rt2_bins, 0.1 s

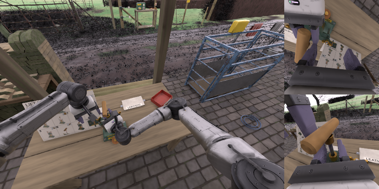R 587 -104 1016, 100 -1 0, -1 -100 0, 32. L 597 -29 1072, -1 0 -100, 10 99 0, 76. Base. Camera 219 -53 1520, 50 -45 -74, -66 -75 0

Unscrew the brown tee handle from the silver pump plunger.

0 128 128 128 128 128 128 255 128 128 128 128 128 128 49 128 128 128
